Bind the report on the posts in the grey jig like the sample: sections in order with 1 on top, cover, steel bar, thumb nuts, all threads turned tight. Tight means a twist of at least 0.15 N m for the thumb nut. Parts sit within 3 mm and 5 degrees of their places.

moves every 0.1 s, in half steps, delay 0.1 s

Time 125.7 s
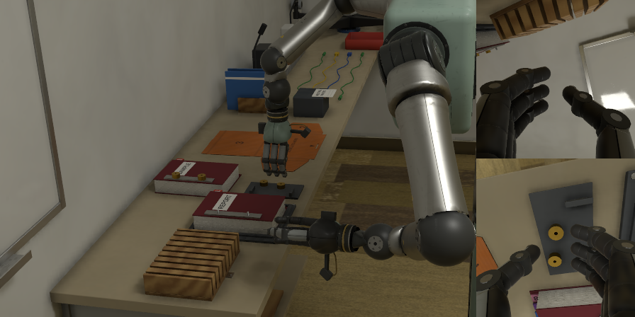C523 R520723771500600500462500407036t500472645i523526647m500526647r477526646e572609801 L510704639411506545456466417015t500518644i523485646m500485646r477485646e578663543

R501554498500512500500t500510498i500495499m500495499r500495499
R498538499t500502500i500499500m500499500r500498500
R502518499t500507498i500496499m500496499r500496499
Rt500498501i500501501m500501501r500500501
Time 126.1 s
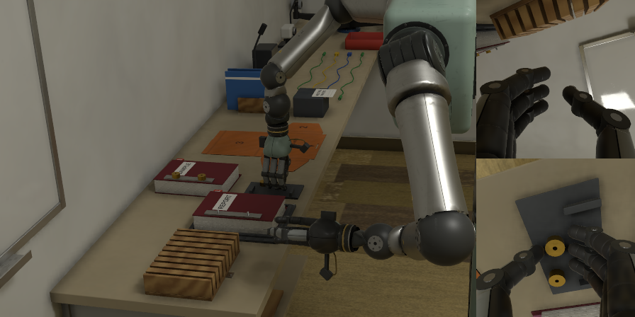C523 R520734771500600500456500410028t500477644i523523646m500523646r477523646e569615800 L510704640411506545456466417015t500518644i523485646m500485646r477485646e578663543

hold
Rt500499502i500500501m500500501r500500501
Rt500503501i500495500m500495500r500496500
Rm500494500r500494500
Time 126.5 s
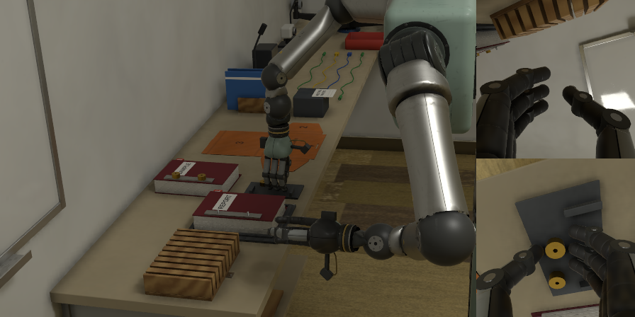C523 R520734771500600500456500410030t500476645i523523647m500523647r477523647e570616800 L510704640411506545456466417015t500518644i523485646m500485646r477485646e578663543

Rt500506500i500494500m500494500r500494500
Rt500502500i500499500m500499500r500499500
Rt500510496i500495498m500495498r500496498
Rt500518492i500491497m500490496r500492497
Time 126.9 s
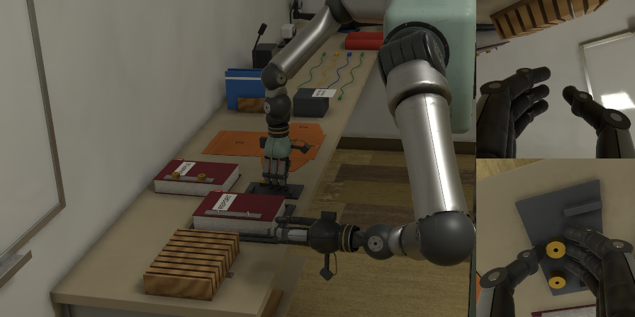C523 R520734771500600500456500410022t500480645i523518647m500519647r477518647e570616800 L510704640411506545456466417015t500518644i523485646m500485646r477485646e578663543

Rt500522490i500489496m500487495r500489496
Rt500518492i500492497m500486495r500492497
Rt500514495m500481494
Rt500509497i500499500m500484495r500499500
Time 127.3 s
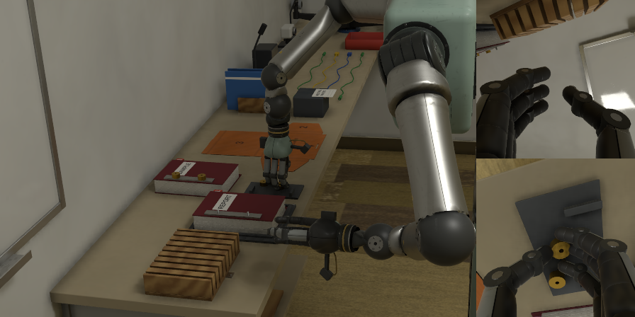C523 R520734771500600500456500410017t500489642i523508643m500523648r477508643e570616800 L510704640411506545456466417015t500518644i523485646m500485646r477485646e578663543

Rt500506498i500501501r500501501
Rt500504499i500502502m500485496r500502502
R501496498t500502500i500504502m500487497r500504502
R499470496t500501500i500504502m500489497
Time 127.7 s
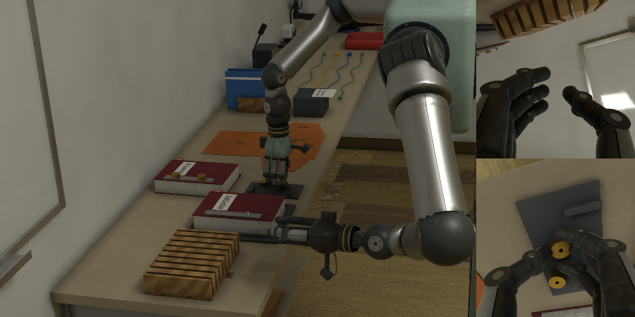C523 R520734771500600500456500410018t500487643i523509644m500522648r477509644e570616800 L510704640411506545456466417015t500518644i523485646m500485646r477485646e578663543

R497442489t500499500i500504501m500490497r500504501
R494422477i500504501m500492498r500504501e498462501
R488416461t500499500e485456496
R477436437500498500500t500501500m500492498
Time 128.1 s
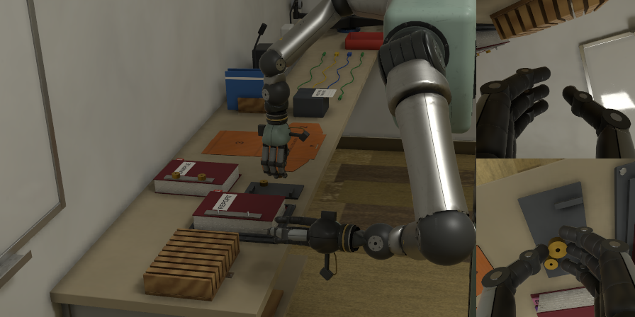C523 R519721767500600500456500410019t500483645i523513646m500520647r477513645e571611801 L510704640411506545456466417015t500518644i523485646m500485646r477485646e578663543

R466466415499494498500t500505499i500499500m500491497r500499500
R462486403499490498500t500508497
R457494396500490500500t500508497
R458498394500492500500e418502432
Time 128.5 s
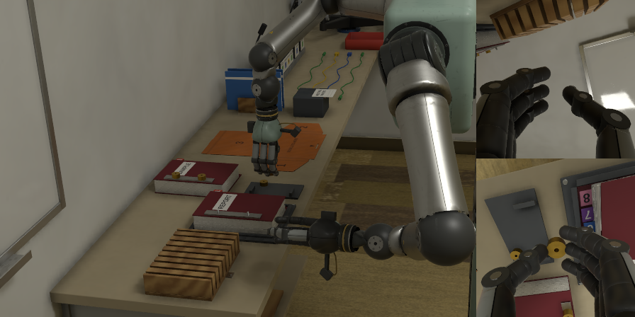C523 R511715749500600500460500408019t500482645i523513646m500518647r477513646e560607794 L510704640411506545456466417015t500518644i523485646m500485646r477485646e578663543

R458498394500492500500t500505499m500493498
R458496394500490500500
R461496397500490500500t500504499m500492498
R459496398499492502500i500501500m500493498r500501500
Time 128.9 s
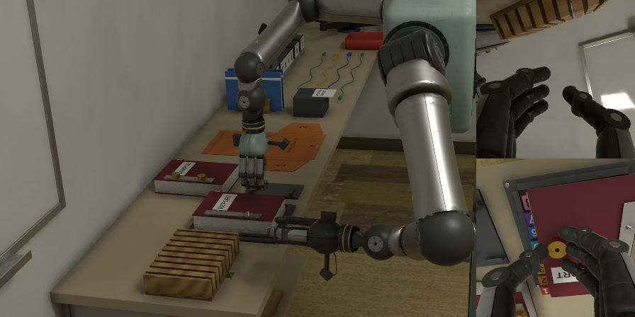C523 R501714726501600500467501406019t500483645i523513646m500519647r477513645e543608778 L510704639411506545456466417015t500518644i523485646m500485646r477485646e578663543

R460498401498492501500t500503499e447506416
R472500419t500502499m500494498
R481502438499498502500i500501501r500502501
R492502469
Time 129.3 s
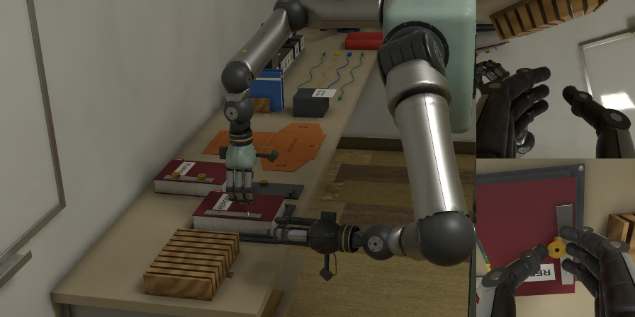C523 R493714707500600500471500404019t500482645i523513646m500519647r477514645e532610761 L510704639411506545456466417015t500518644i523485646m500485646r477485646e578663543

Rt500504499m500493498r500501500
Ri500499500r500499500
hold
R502498501
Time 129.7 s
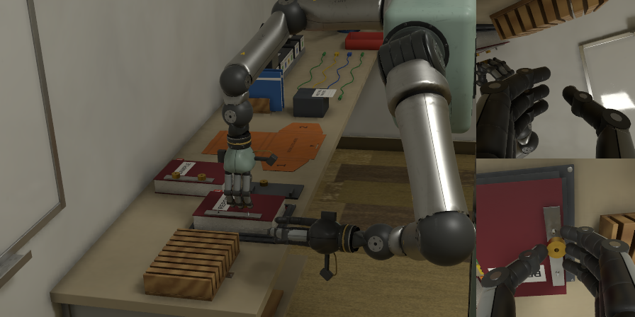C523 R492715704500600500471500404019t500482645i523514646m500519647r477514646e530611757 L510704639411506545456466417015t500518644i523485646m500485646r477485646e578663543

Rm500494499
R504500501t500503499i500501500m500495499r500501500
R508504502t500502499
R510506503i500502500m500496498r500502500
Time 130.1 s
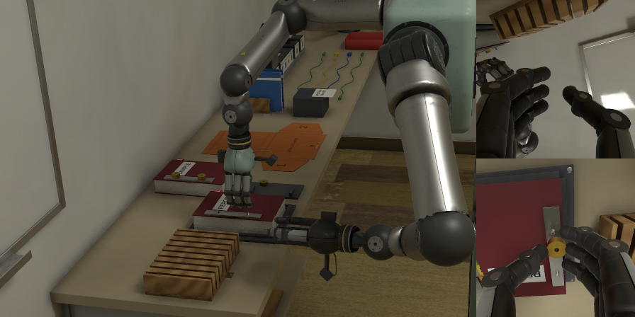C523 R492715704500600500471500404019t500482645i523514646m500519647r477514646e530611758 L510704639411506545456466417015t500518644i523485646m500485646r477485646e578663543

R510506501m500496499
R510506501
R510508501t500505498i500499499m500494498r500499499
R508508502t500508497i500497499m500492497r500497499
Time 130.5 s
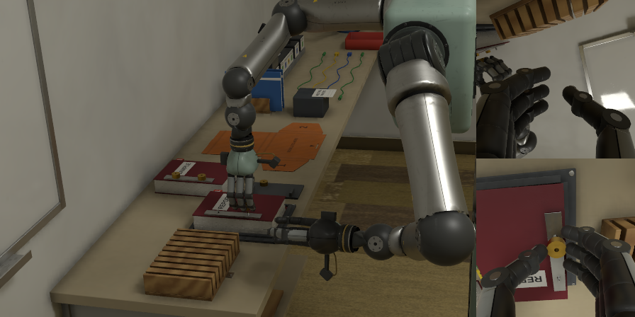C523 R494717704500600500471500404020t500482645i523515646m500519647r477515646e531612758 L510704639411506545456466417015t500518644i523485646m500485646r477485646e578663543

R506510502
R502510501t500509497i500497499m500491497r500497499
R502510501m500490497r500498500
R502508501
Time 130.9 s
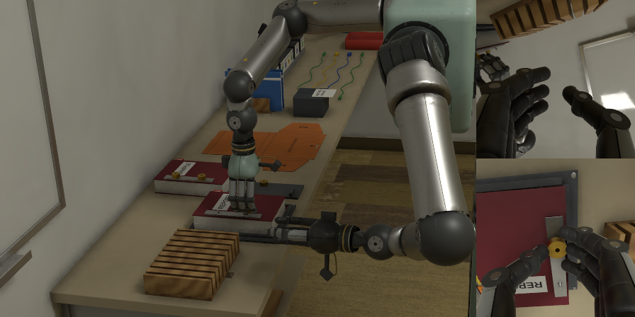C523 R494719704500600500471500404018t500483644i523512645m500519647r477513645e531614758 L510704639411506545456466417015t500518644i523485646m500485646r477485646e578663543

R502498501t500506498m500491497
Rm500492497
Rr500501500
hold
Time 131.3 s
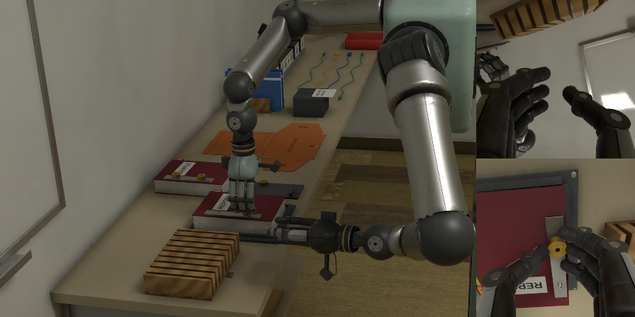C523 R494719704500600500471500404018t500484644i523512645m500519647r477512645e531614758 L510704639411506545456466417015t500518644i523485646m500485646r477485646e578663543

Rm500491497
hold
Rt500505498i500501500m500490497
R502492501
R504484501t500504499m500491497
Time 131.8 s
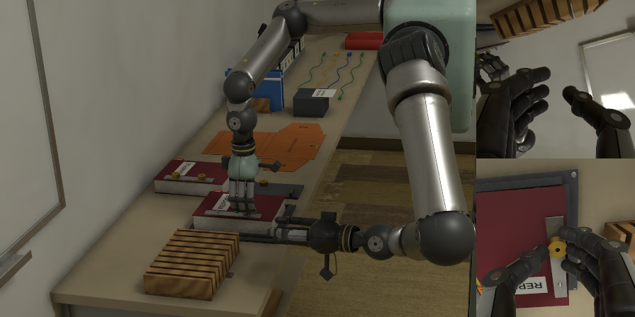C523 R494719704500600500471500404018t500483644i523512645m500519647r477513645e531614758 L510704639411506545456466417015t500518644i523485646m500485646r477485646e578663543

R499478502
R489476503t500505498
R489482503
R496492501501498498500
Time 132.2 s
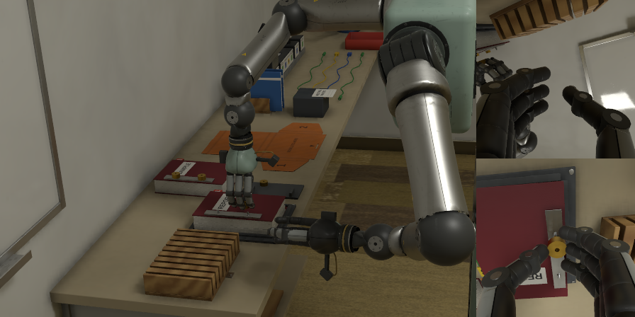C523 R493715704500600500471500404018t500483645i523513645m500519647r477513645e531612758 L510704639411506545456466417015t500518644i523485646m500485646r477485646e578663543

hold
R502498501500500500500
Rt500507498i500499500m500490497r500499500
R506500502
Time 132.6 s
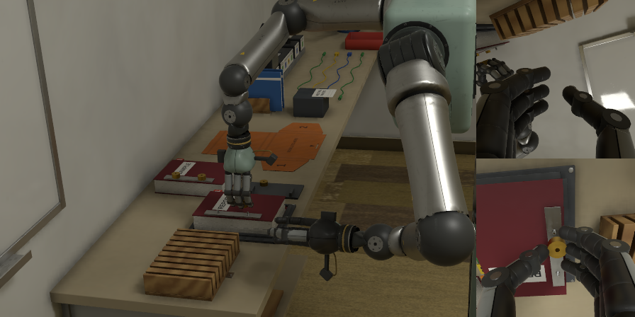C523 R492715704501600500471500404018t500483644i523513645m500519647r477513645e530611757 L510704639411506545456466417015t500518644i523485646m500485646r477485646e578663543

R508504502
R508506502t500506498
R510508503t500505498m500492497
R510508501t500504499i500501501m500492498r500501501
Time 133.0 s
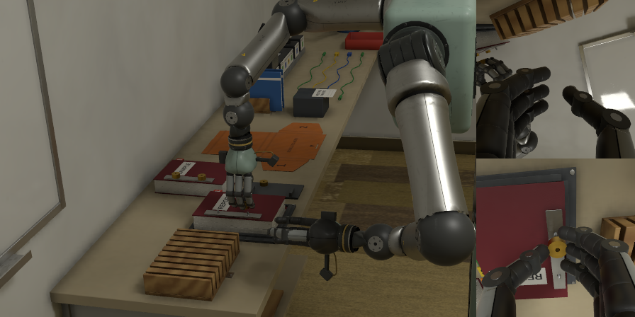C523 R493716704500600500471500404018t500484645i523512645m500519647r477512645e531612758 L510704639411506545456466417015t500518644i523485646m500485646r477485646e578663543

R508508500t500503500m500493498
R506508502t500502500i500502501r500502501
R504510501
R502510501t500502499i500502500m500494498r500502500
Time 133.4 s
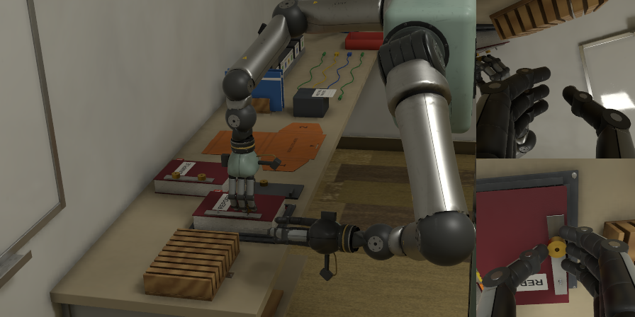C523 R494718704500600500471500404019t500482645i523513646m500519647r477513646e531613758 L510704639411506545456466417015t500518644i523485646m500485646r477485646e578663543

R502510501t500502499m500495499
R501508502
R503506503t500502499m500496499r500501500
R503504503m500495498
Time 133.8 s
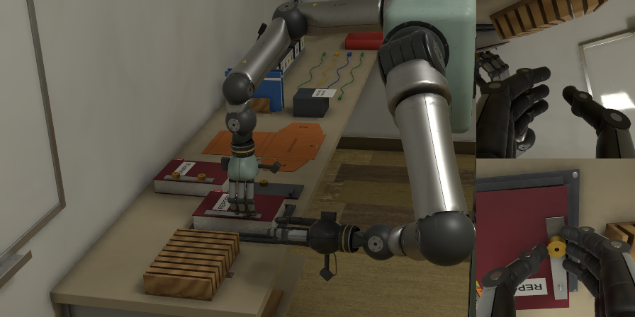C523 R494720704501600500471500404019t500482645i523515646m500519647r477515646e531615758 L510704639411506545456466417015t500518644i523485646m500485646r477485646e578663543

Rt500503499m500494498
Rt500504499i500499500m500493498r500499500
R501498502t500506498i500498500m500492498r500498499
hold
Rt500505498
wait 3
R500502500500544500500t500503499m500495499
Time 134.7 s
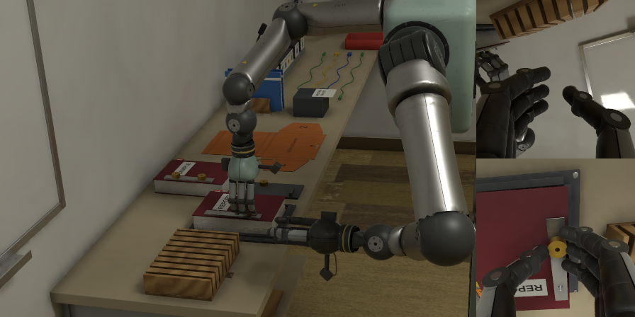C523 R494721704500600500471500404018t500483645i523513646m500519647r477513645e531615758 L510704639411506545456466417015t500518644i523485646m500485646r477485646e578663543

R501502498500590500500t500501500m500499500
R501502498500606500500t500499500m500501500
R501500498500606500500e504524501
R503500497500606500500i500501500m500501500r500501500e501508498
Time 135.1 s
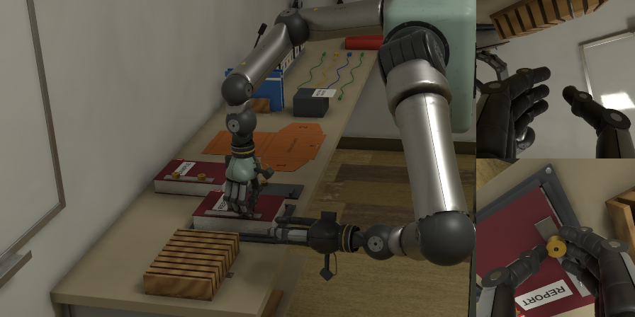C523 R494721705500600500427500431020t500482645i523513646m500519647r477513645e532620759 L510704639411506545456466417015t500518644i523485646m500485646r477485646e578663543

R501498496500608500500i500502500m500502500e501504498
R501498496498608499500t500498499i500505500m500505500r500504500
R501498496498594499500t500497499i500505500r500505500
R501498498500514500500t500497499m500502500e499500498
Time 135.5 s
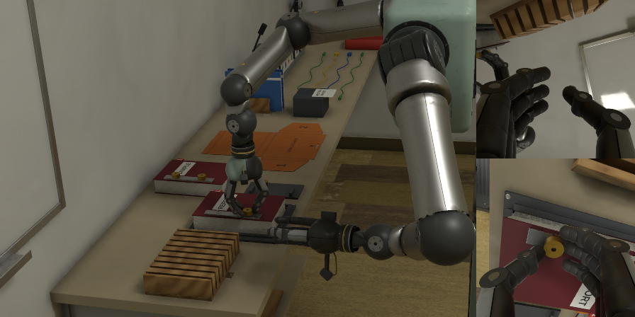C523 R494721704500600500400500504024t500479645i523514646m500521647r477515645e533623759 L510704639411506545456466417015t500518644i523485646m500485646r477485646e578663543

R501498498500428500500
R502498499499388502500
R502498499499382502500t500501500e490468491
R502498501499382502500i500502500m500499500
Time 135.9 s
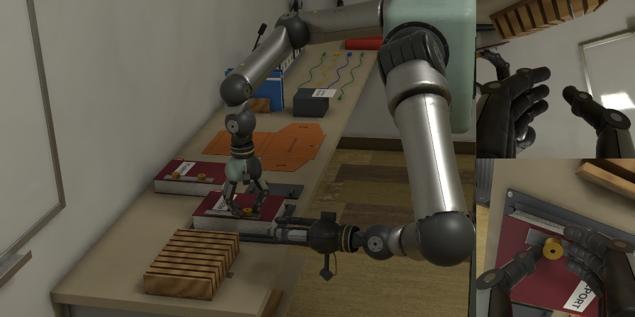C523 R494721704500600500403500475029t500476645i523518646m500523647r477519645e532621759 L510704639411506545456466417015t500518644i523485646m500485646r477485646e578663543

R504498501500386500500r500501501
R504498501500386500500
R502498501499382502500i500502501r500502501
R502500501499380502500m500499500
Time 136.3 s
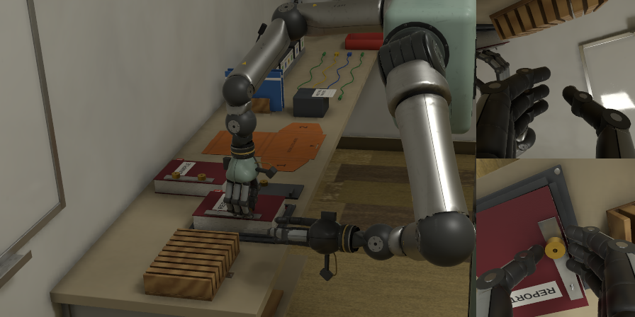C523 R494721704500600500457500410028t500477645i523520646m500522647r477520646e530614757 L510704639411506545456466417015t500518644i523485646m500485646r477485646e578663543

R502498501499382502500
R502498501500380500500t500499500r500501500
R502498501500380500500e490460478
R502498501499380502500
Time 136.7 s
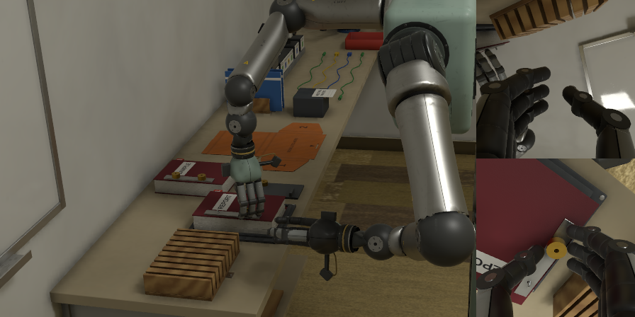C523 R494721704500600500543500410027t500477645i523521647m500522647r477521646e529608754 L510704639411506545456466417015t500518644i523485646m500485646r477485646e578663543

R502498501499380502500
R504500501499382502500
R503498503499382502500e495464474
R501498502499380502500
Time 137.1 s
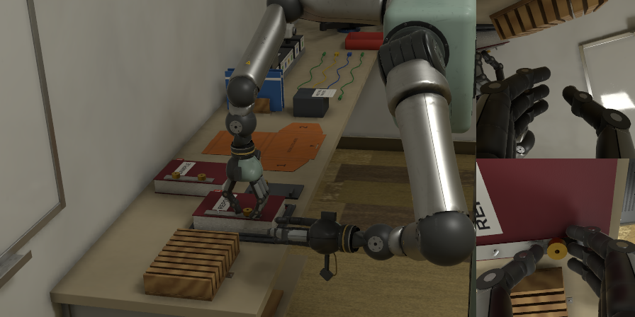C523 R494721704500600500597500477028t500476645i523521647m500522647r477521646e528600749 L510704639411506545456466417015t500518644i523485646m500485646r477485646e578663543

R502498501499382502500
R504498501502384501500
R502500501501386502500e498492487
R502500501499388502500e499504502
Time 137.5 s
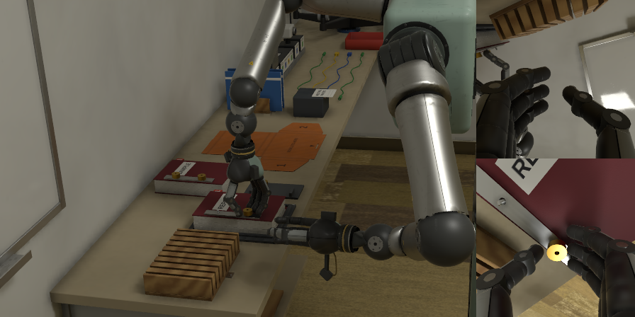C523 R494721704500600501579500561028t500476645i523521647m500522647r477521646e527593742 L510704639411506545456466417015t500518644i523485646m500485646r477485646e578663543

R503500503500388500500e500500500
R501498502500386500500e499498496
R502498501500388500500i500499500m500499500e500500500
R502498501499388502500t500503500i500496500m500495500r500497500e501502504
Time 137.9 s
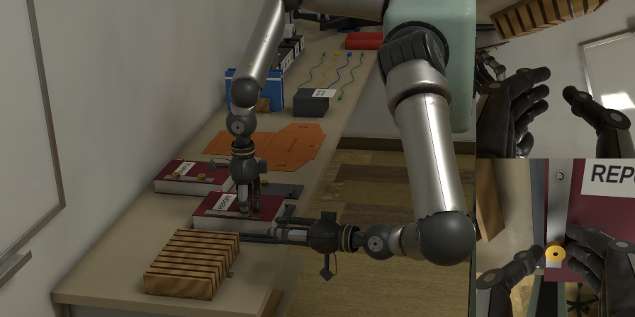C523 R494721704500600500506500600028t500476645i523521647m500522647r477521646e527593742 L510704639411506545456466417015t500518644i523485646m500485646r477485646e578663543

R504498501499388502500t500504500i500499500r500495500e499500496
R502498501500438500500t500504500e500516513
R502498501500530500500t500499500i500499500m500499500r500501500e504548543
R501500502498596499500t500509497i500493498m500494498r500497499
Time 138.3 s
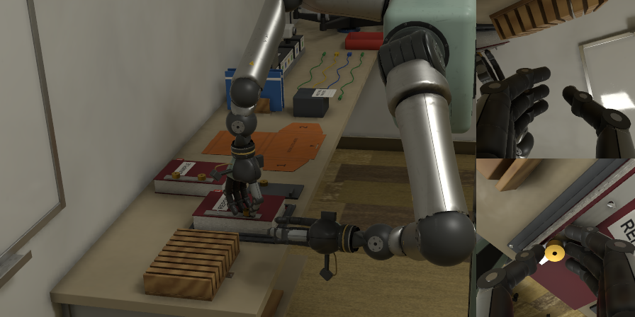C523 R494721704500600501441500580022t500479645i523520647m500518647r477518646e527594743 L510704639411506545456466417015t500518644i523485646m500485646r477485646e578663543

R503500505498616499500t500516493i500489496m500490496r500493497
R503498503501620498500t500521491i500488496m500488495r500490496
R501498502502620499500t500520491i500491497m500488496r500491497
R501498502500620500500t500520491i500494498m500485495r500494498
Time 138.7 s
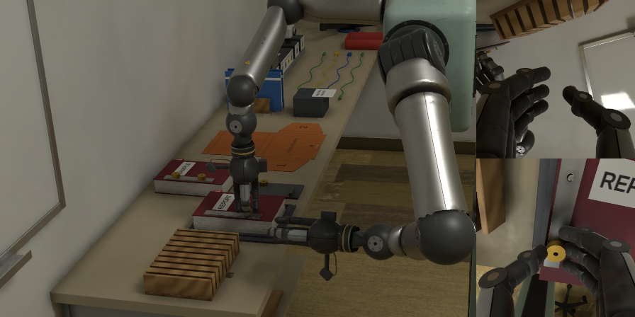C523 R494721704500600500515500599017t500482643i523511644m500517647r477512644e528604752 L510704639411506545456466417015t500518644i523485646m500485646r477485646e578663544

R503496503500618500500t500516494i500497500r500497500
R503498503500618500500t500512496i500500501m500486496r500500501
R503498503500620500500t500508497i500502501m500487496r500502501
R504498501498620499500t500505498i500504502m500489497r500504502e505524510
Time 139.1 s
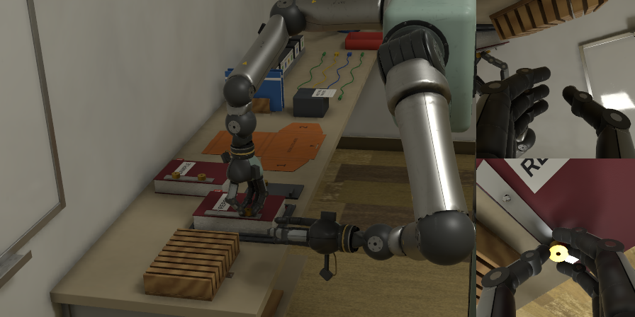C523 R494721704500600501586500550017t500485643i523506643m500520647r477507643e530612756 L510704639411506545456466417015t500518644i523485646m500485646r477485646e578663544

R504498495498616499500t500502499i500505502m500490497r500505502
R501496488498614501500t500501500i500506502m500493498r500505502
R497496482498618501500t500498501m500497499e507530504
R492496479495618503500t500497501i500504501m500497499r500499500e502524499
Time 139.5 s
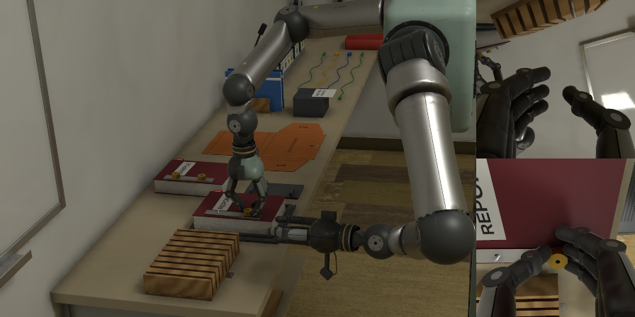C523 R496721707501600502594500466012t500486643i523510645m500516647r477517646e532618759 L511704640411506545456466417015t500518644i523485646m500485646r477485646e578663544

R490500485498620501500t500496502i500504501m500501500r500498500
R493500494500618500500e502514499
R496500499500580500500t500499501m500496499e499498498
R498498499499530502500
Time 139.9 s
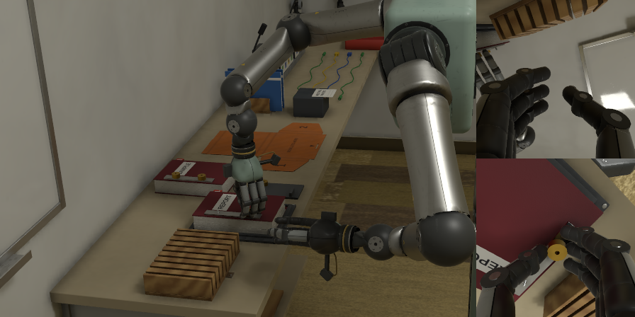C523 R495721704501600501534500406021t500481645i523515646m500519647r477516646e533623759 L510704639411506545456466417015t500518644i523485646m500485646r477485646e578663543

Rm500495498
Rm500494498
R502498501500500500500i500501501
Rt500497499i500505500m500498498r500504500
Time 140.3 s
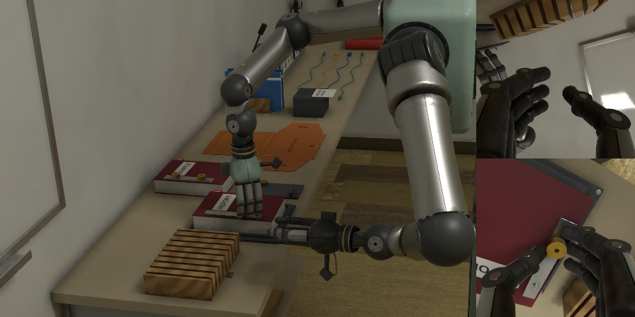C523 R494721704500600500521500402021t500481645i523516646m500519647r477516647e532622759 L510704639411506545456466417015t500518644i523485646m500485646r477485646e578663543

Rt500496499i500506500m500500498r500505500
Rt500495500
Rt500497500m500500499
hold
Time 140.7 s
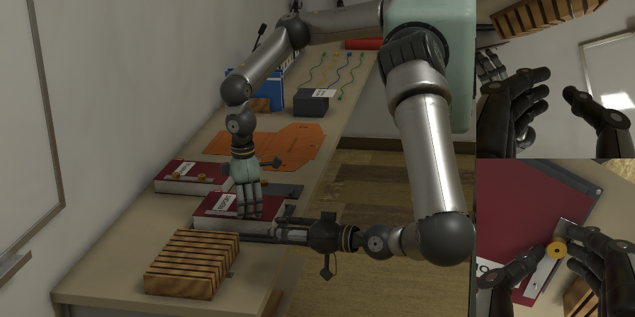C523 R494721704500600500520500402025t500478645i523521646m500520646r477521647e532622759 L510704639411506545456466417015t500518644i523485646m500485646r477485646e578663543

hold
R504498501500528500500e498490499
R504496501500574500500m500500499e501498502
R502496501500604500500m500500499e501496502
R501498502498612499500m500500501e501500502
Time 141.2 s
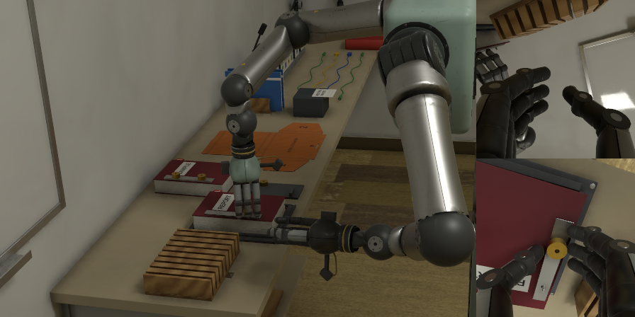C523 R494721704500600501505501400026t500477645i523522646m500521646r477521647e532621759 L510704639411506545456466417015t500518644i523485646m500485646r477485646e578663543

R504498501498612499500m500501501e498496499
R502498501500612500500e500502500
R502498501500612500500e499500498
R502500501500614500500e502506501
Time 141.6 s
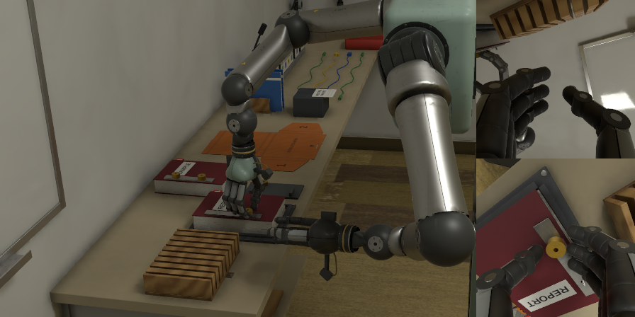C523 R494721704500600500423500437027t500477645i523522646m500521646r477521647e532621759 L510704639411506545456466417015t500518644i523485646m500485646r477485646e578663543

R502498501498612499500
R504500501499612498500e507524504
R503498503501584498500
R502498501500538500500
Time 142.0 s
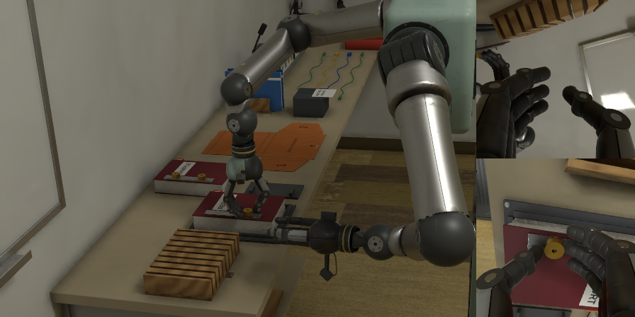C523 R494721704500600500401500516027t500477645i523522646m500521646r477521647e533624760 L510704639411506545456466417015t500518644i523485646m500485646r477485646e578663543

hold
hold
R501498502500490500500
R501500502500450500500
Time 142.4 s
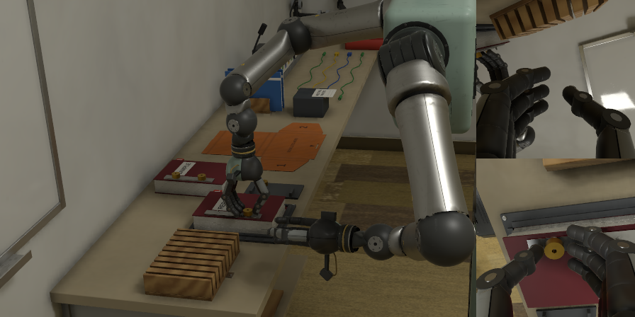C523 R494721704500600500405500532027t500477645i523522646m500521646r477521647e533625760 L510704639411506545456466417015t500518644i523485646m500485646r477485646e578663543

R502500501499406502500
R502500501499384502500e490468493
R502498501501382502500
R502498501501380502500
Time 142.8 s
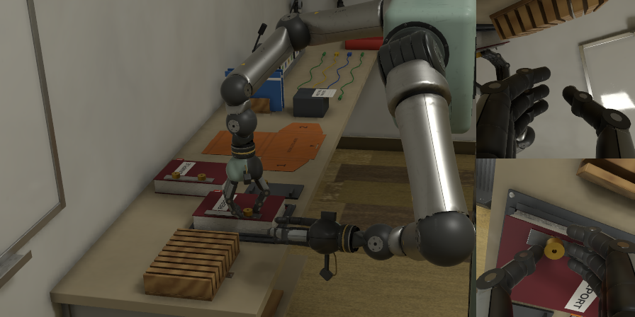C523 R494721704500600500403500475027t500477645i523522646m500521646r477521647e532621759 L510704639411506545456466417015t500518644i523485646m500485646r477485646e578663543

R504498501499380502500
R501498502500380500500e491466487
R502500501500382500500
R502498501499382502500
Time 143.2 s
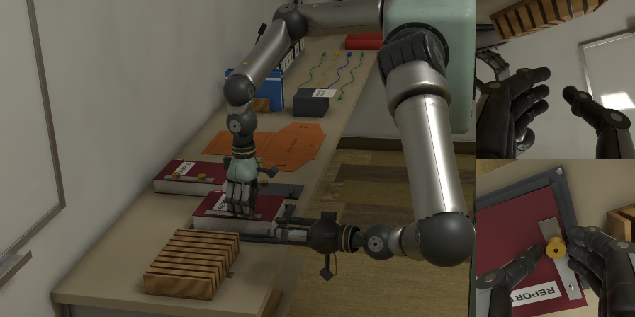C523 R494721704500600500459500409027t500477645i523522646m500521646r477521647e530614757 L510704639411506545456466417015t500518644i523485646m500485646r477485646e578663543

R504498501499382502500e494464486
R502498501499382502500
R502498501501380502500
R502498501501380502500
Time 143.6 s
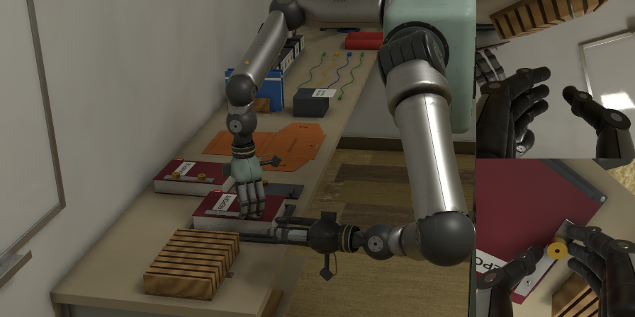C523 R494721704500600500545500411027t500477645i523522646m500521646r477521647e529607754 L510704639411506545456466417015t500518644i523485646m500485646r477485646e578663543

R502498501500382500500e492464471
R504500501500380500500
R504498501499382502500
R504498501499380502500
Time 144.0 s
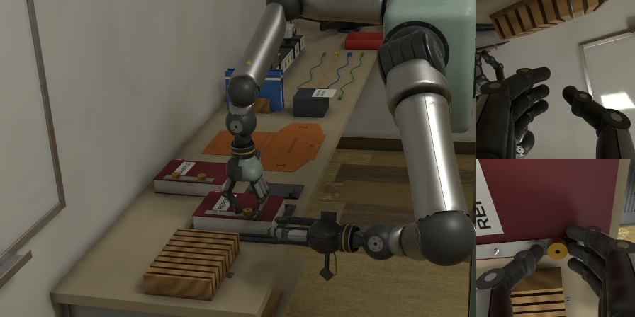C523 R494721704500600500598500479027t500477645i523522646m500521646r477521647e527599748 L510704639411506545456466417015t500518644i523485646m500485646r477485646e578663543

R501500502499380502500e496468465
R501498502499384502500e498480479
R502498501499386502500e499492489
R504498501499388502500e500500500
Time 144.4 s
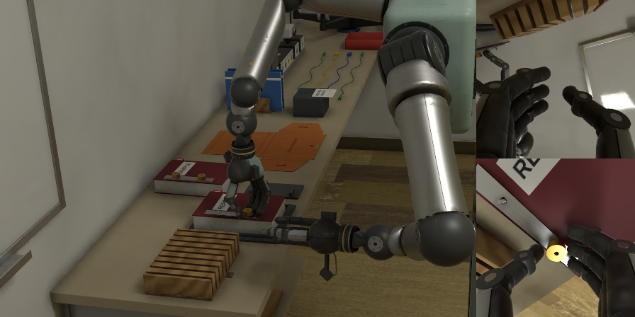C523 R494721704500600500578500563027t500477645i523522646m500521646r477521647e527593743 L510704639411506545456466417015t500518644i523485646m500485646r477485646e578663543

R501498502501388502500e499504498
R502498501501388502500e499504498
R502500501500386500500t500501500r500499500e499506502
R504500501500384500500t500504500i500496500m500497500r500496500
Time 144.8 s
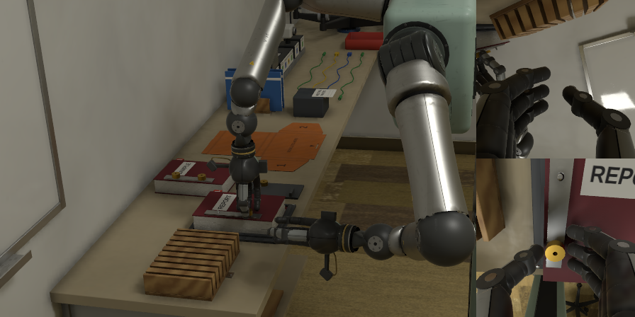C523 R494721704500600500505500600027t500477645i523522646m500521646r477521647e527593743 L510704639411506545456466417015t500518644i523485646m500485646r477485646e578663543

R504498501499386502500t500505500m500496500r500495500e499486483
R502498499499450502500i500496500e500516513
R502498501500548500500t500501500i500501500m500501500r500500499e506566558
R501498504498604499500t500507497i500498499m500497499r500498499e510574565
